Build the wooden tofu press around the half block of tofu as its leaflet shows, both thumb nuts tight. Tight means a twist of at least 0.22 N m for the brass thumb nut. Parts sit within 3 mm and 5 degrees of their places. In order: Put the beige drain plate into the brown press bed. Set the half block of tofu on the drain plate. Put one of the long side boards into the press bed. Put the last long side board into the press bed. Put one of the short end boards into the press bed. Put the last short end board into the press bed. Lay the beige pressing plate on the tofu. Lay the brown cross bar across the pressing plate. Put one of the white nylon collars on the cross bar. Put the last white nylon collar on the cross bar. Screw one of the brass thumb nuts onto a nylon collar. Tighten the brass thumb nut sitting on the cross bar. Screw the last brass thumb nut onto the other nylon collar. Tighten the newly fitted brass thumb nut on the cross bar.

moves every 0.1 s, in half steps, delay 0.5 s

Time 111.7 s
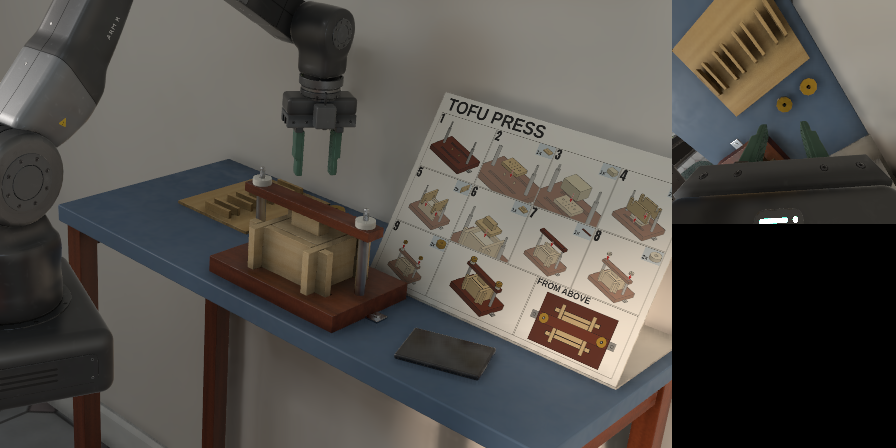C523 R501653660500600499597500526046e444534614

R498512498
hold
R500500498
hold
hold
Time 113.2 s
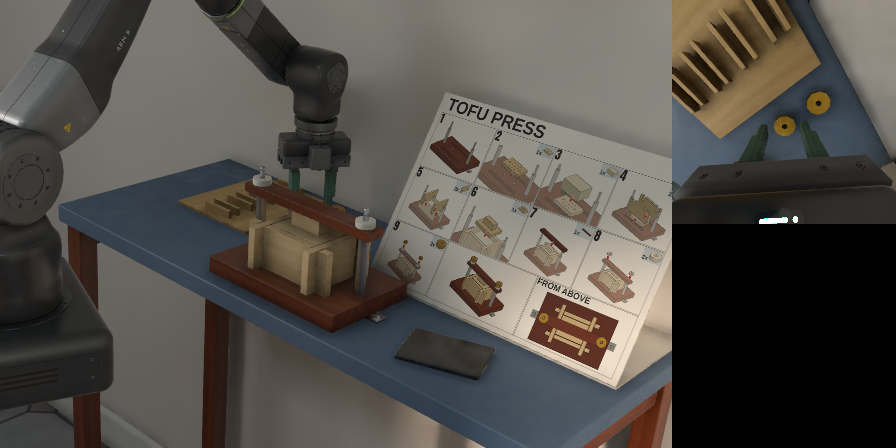C523 R500668662500600500596500527046e449543623

R501512496
R501526496
R500528498
R500518500
R498508498
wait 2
R500498498500500500460
R500498498500500500460
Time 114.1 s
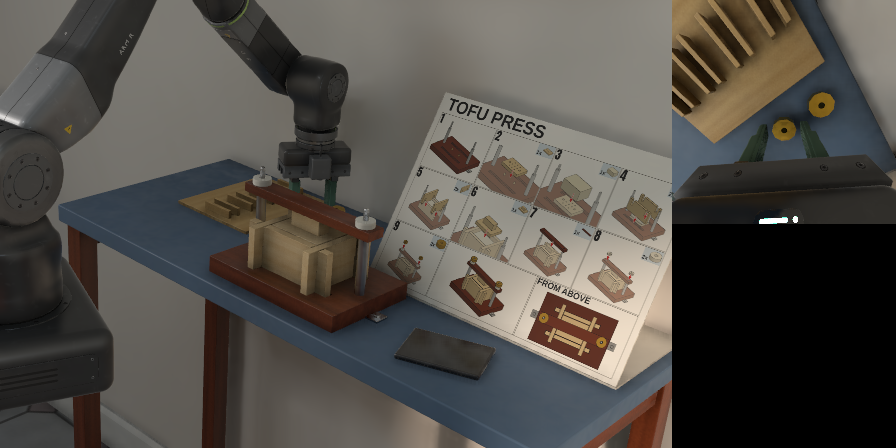C523 R501673662500600500596500527046e451545625

R500498498500500500460
hold
R498500498500500500466
hold
hold
hold
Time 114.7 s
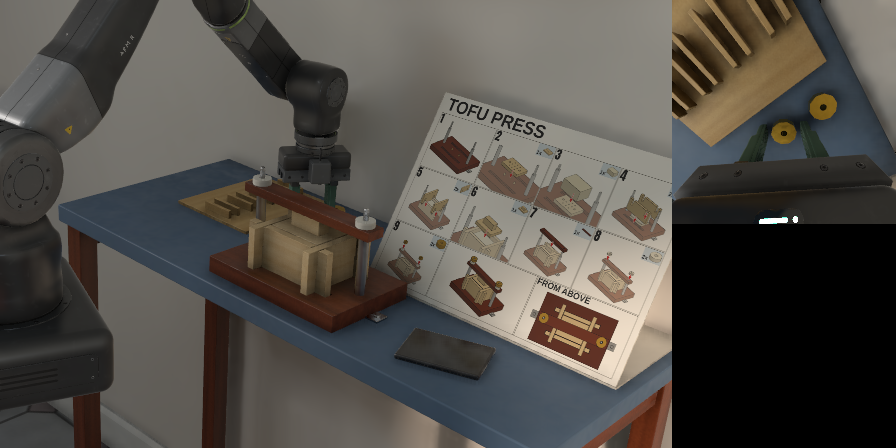C523 R501674662500600500596500527046e451546625

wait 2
R498474498
R499446496
R499420496
R497404494
R496396487
R493398481
R487400474
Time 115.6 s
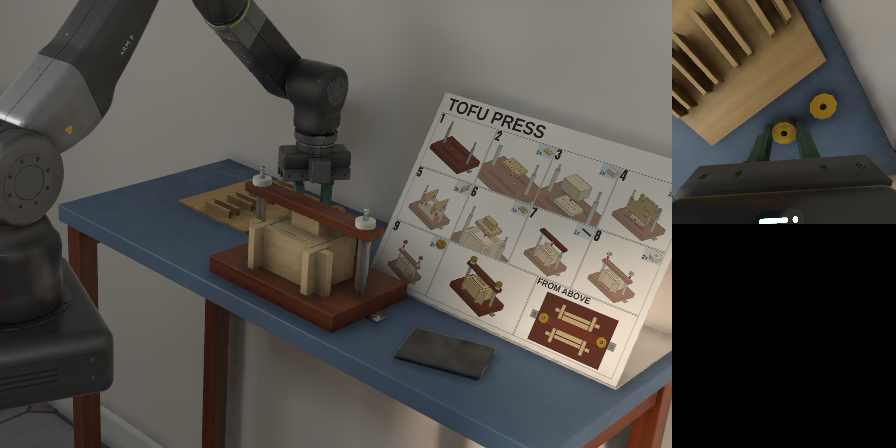C523 R501672662500600500596500527032e451545624

R481404465
R473418448
R467434431
R461460418
R456484409
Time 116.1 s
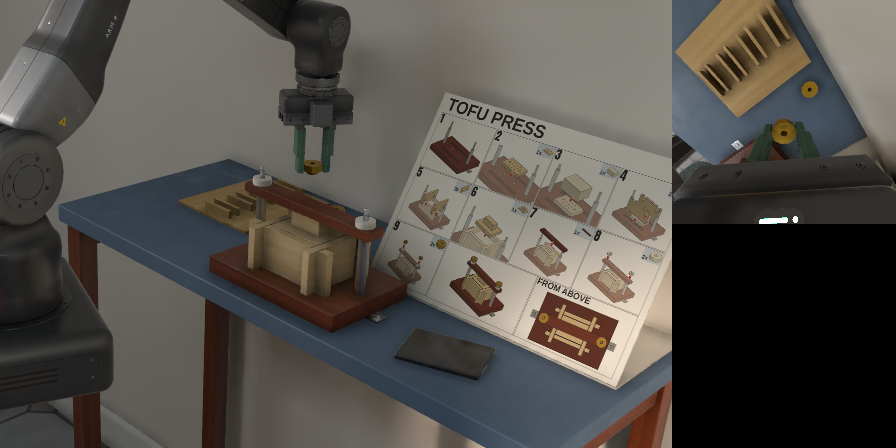C523 R500647660500600500596500527032e442532613

R456498411
R457502417
R468506437
R479510459
R490514483
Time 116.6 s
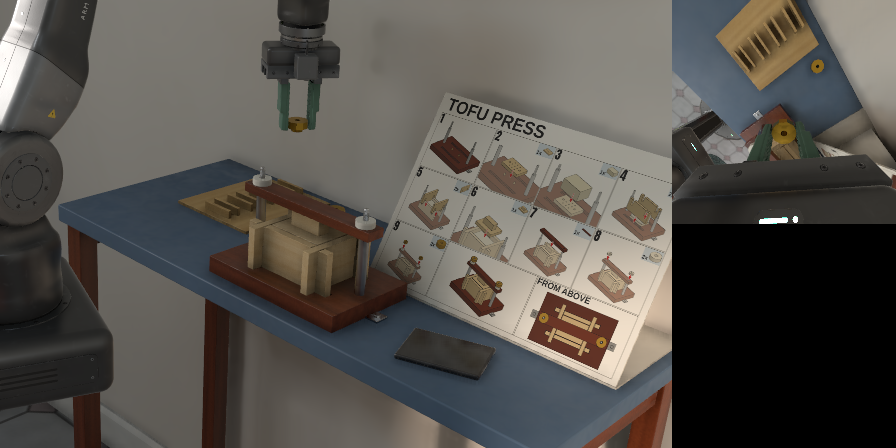C523 R492627644500600500596500527032e429520595

R497516494
R500514500
hold
R498500498
hold
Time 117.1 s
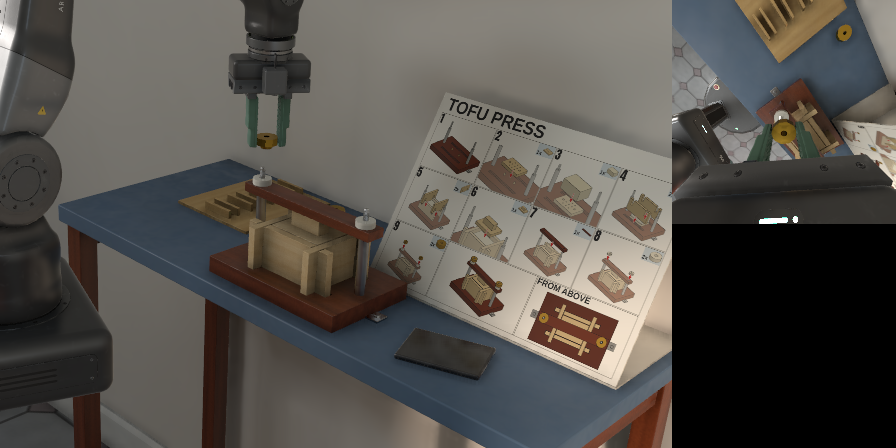C523 R482628625500600500596500527032e421515582

hold
hold
hold
hold
hold
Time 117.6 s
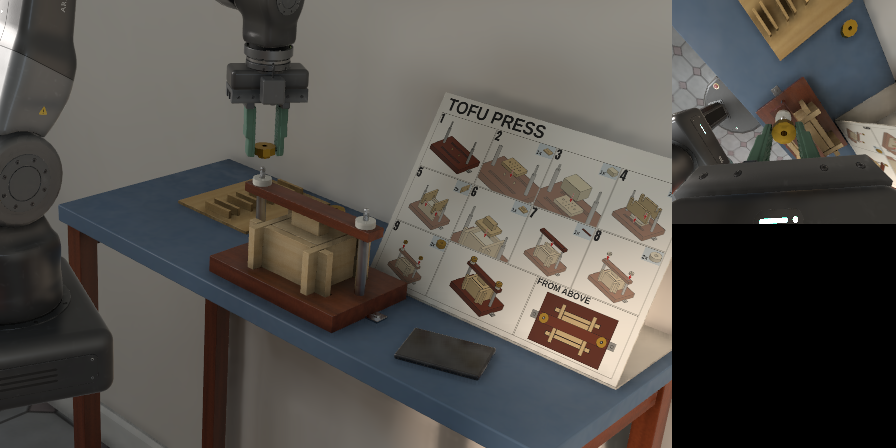C523 R482631625500600500596500527032e422516583

R498512500
R498524500
R500526500
R500520500
R500516500
R500514500
hold
R500502500
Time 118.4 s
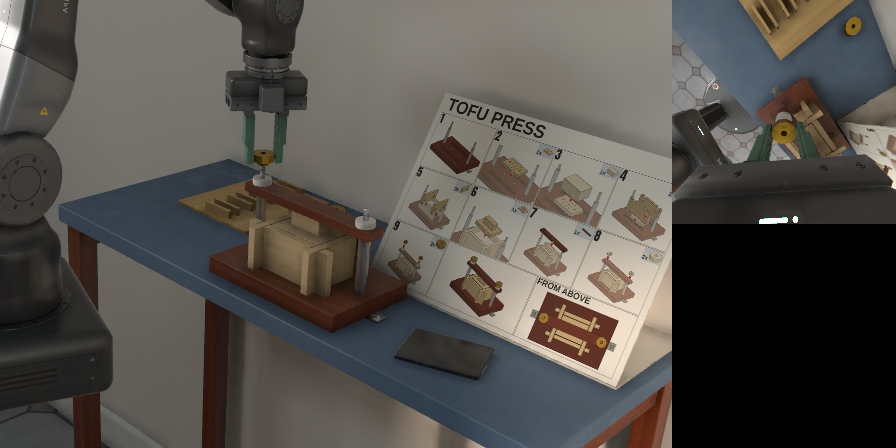C523 R482635625500600500596500527032e423516585

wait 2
R500502500500544500500
R500502500500586500500
R500502500500600500500
R500502500500602500500
R500502500500604500500
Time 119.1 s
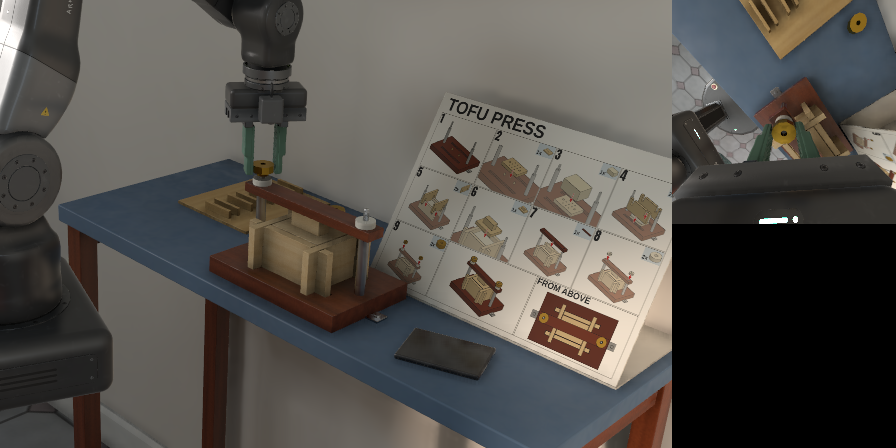C523 R482638624500600500596500527032e425517587

R500502500500604500500
R500502500500602500500
R500502500500602500500
R500502500500604500500
R500502500500604500500
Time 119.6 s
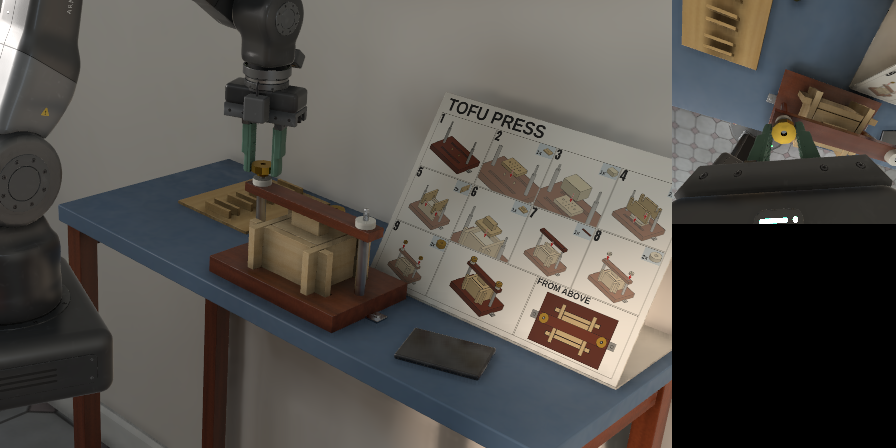C523 R482638624500600500591500458032e425517587

R500502500500602500500
R500502500500602500500
R500502500500604500500
R500502500500604500500
R500502500500602500500
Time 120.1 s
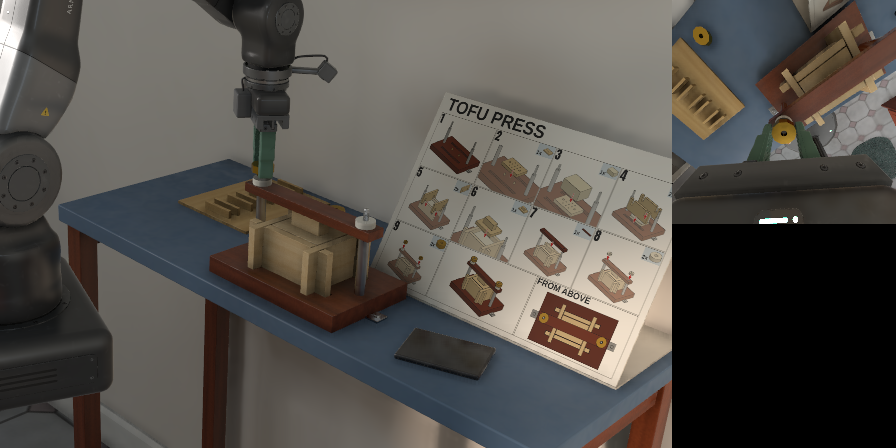C523 R482638625500600500515500401032e425517587

R500502500500602500500
R500502500500604500500
R500502500500604500500
R500502500500602500500
R500502500500596500500
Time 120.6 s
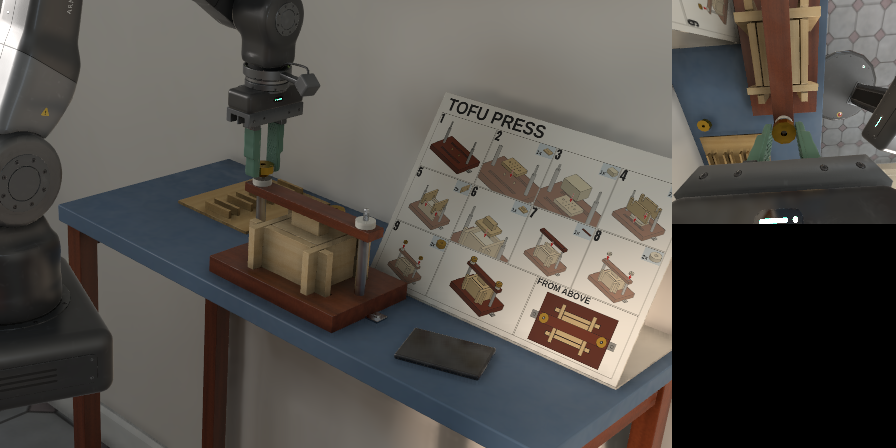C523 R482638625500600500427500432032e425517587

R500502500500560500500
hold
R500502500500504500500
hold
hold
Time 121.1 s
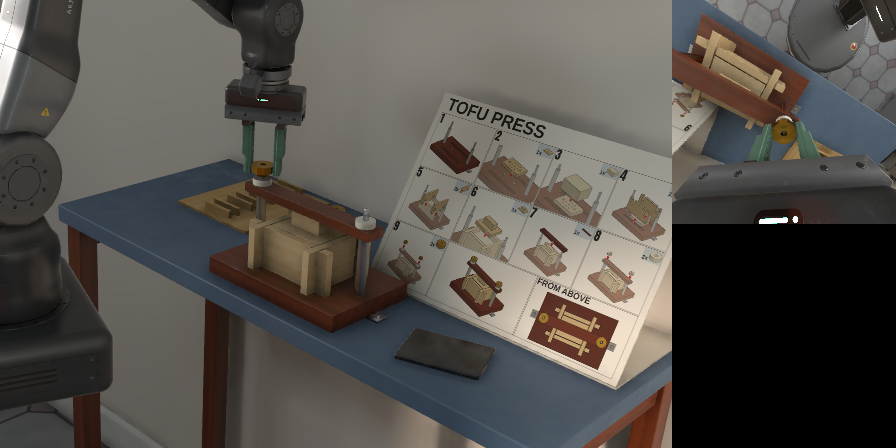C523 R482638625500600500403500523032e425517587

R500500500
hold
hold
hold
hold
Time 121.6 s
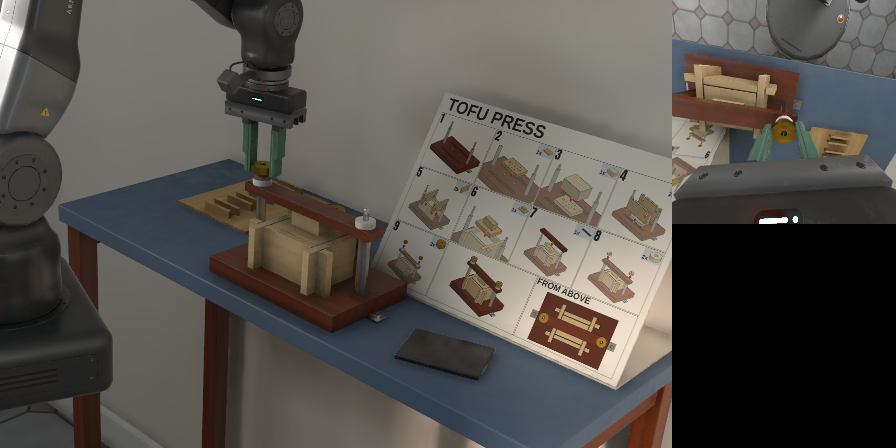C523 R482638625500600500412500548032e425517587

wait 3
R500498500500500500512
R500500500
hold
hold
R498498498
R498500498500472500500
R498502498500428500500
R500502498500402500500
R500500498500396500500
R498500500500396500500
R498498500500396500500
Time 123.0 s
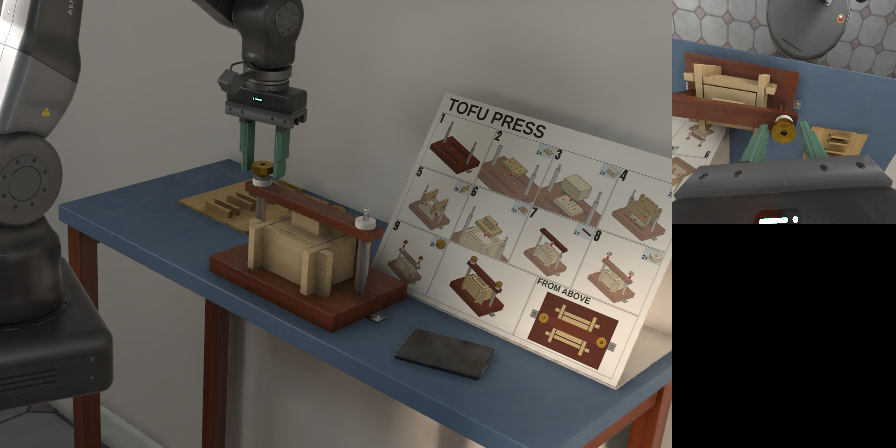C523 R482638625500600500412500548044e425517587

R498498498500396500500
R500500498500394500500
R500500498500394500500
R498498500500396500500
R498498500500396500500
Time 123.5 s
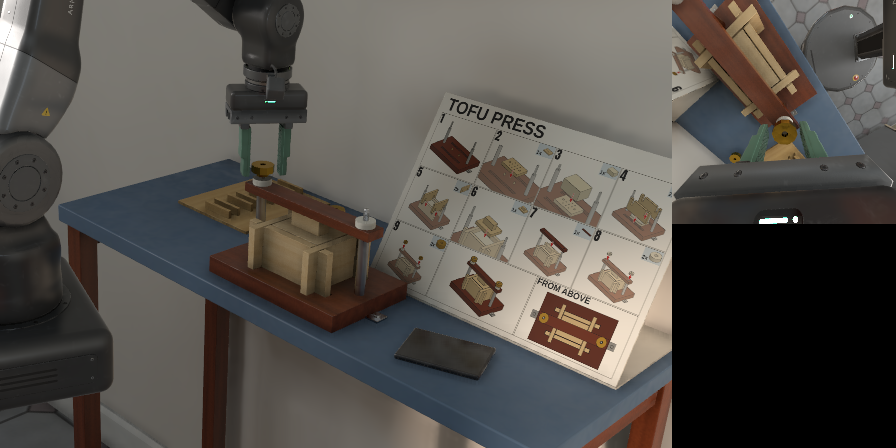C523 R482639625500600500407500464044e425517587

R498500498500394500500
R500500498500394500500
R500500498500396500500
R500498500500396500500
R498498500500396500500
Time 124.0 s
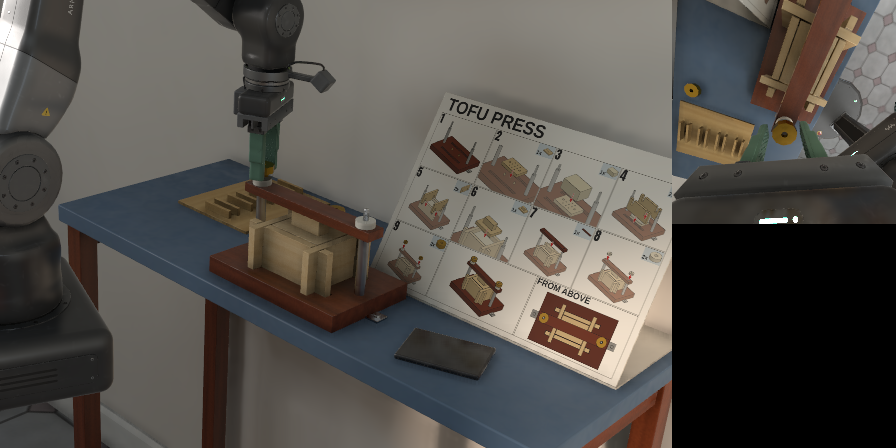C523 R482639625500600500481500402044e425517587

R498500498500396500500
R498500498500394500500
R500500498500394500500
R500498500500396500500
R498498500500396500500
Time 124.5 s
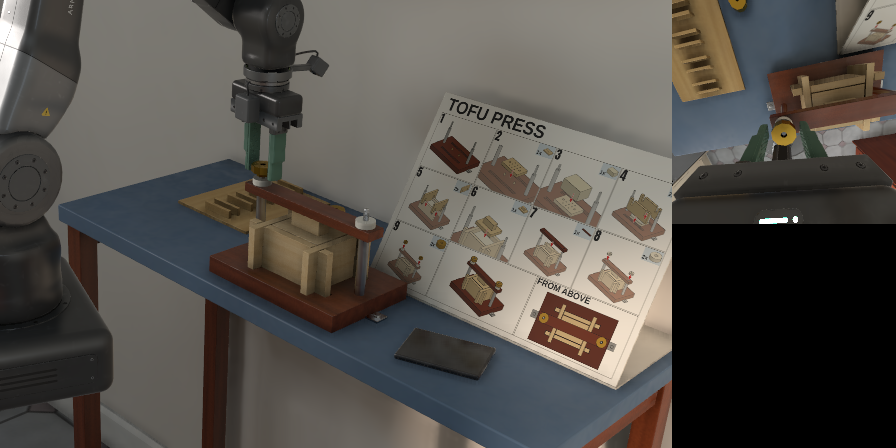C523 R482639625500600500573500431044e425517587

R498500498500396498500
R500500498500394498500
R500498498500394500500
R498498500500396500500
R498500500500396500500
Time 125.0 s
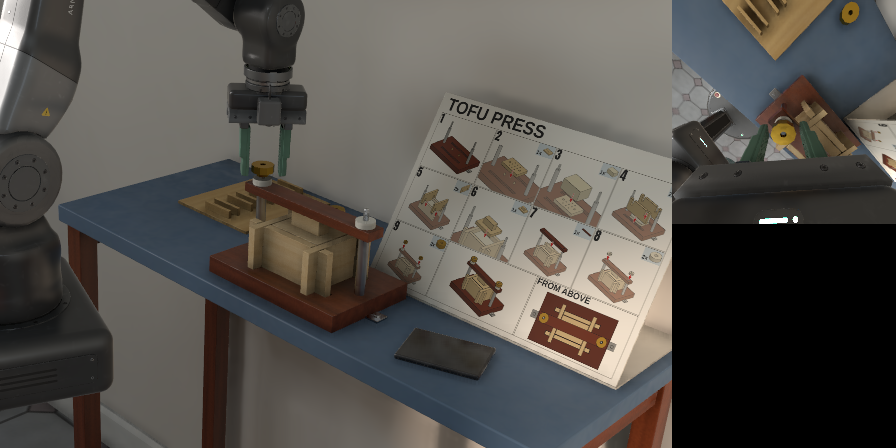C523 R482639625499600500597501525044e426517587

R498500498500396500500
R500498498500396500500
R500498498500422500500
R500500500500466500500
R498500500
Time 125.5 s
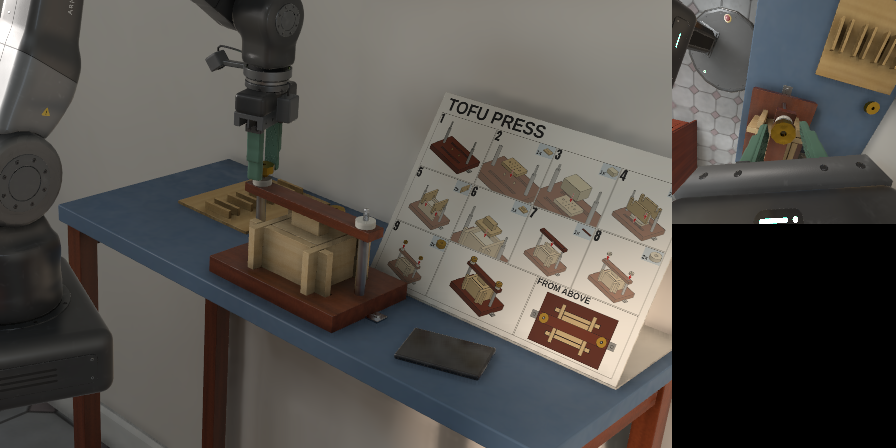C523 R482639625500600500530500595044e425517587

R498498498500500500460
R498498498500500500460
R500500498502500500460
R500500500502500500464
R500500500500502500500
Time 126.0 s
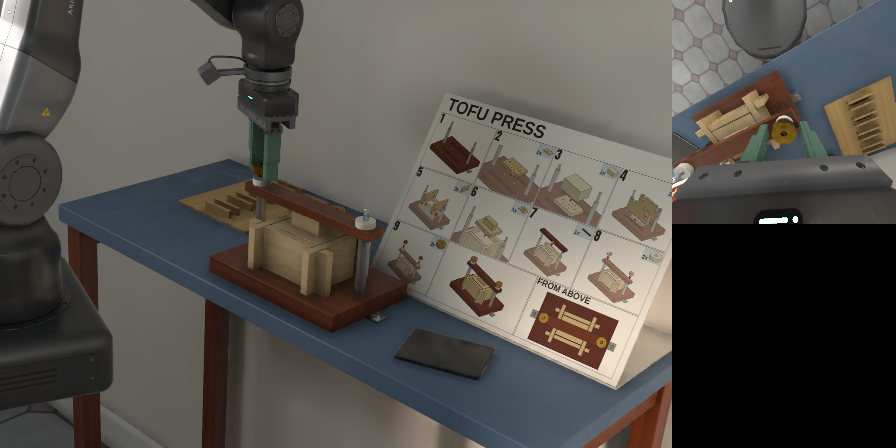C523 R482639625500600500457500590044e425517587

R500500500500528500500
R500500500500570500500
R500500500500598500500
R500500500500606500500
R500500500500606500500
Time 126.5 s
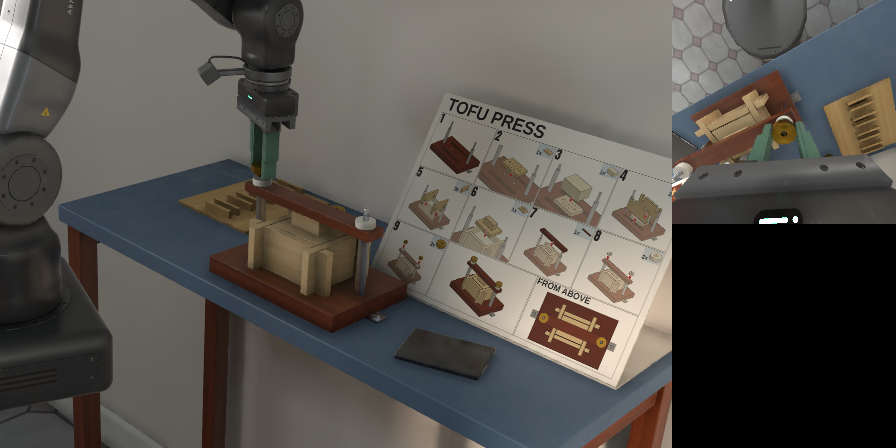C523 R482639625500600500456500590032e425517587

R500500500500604500500
R500500500500604500500
R500500500500606500500
R500500500500606500500
R500500500500604500500
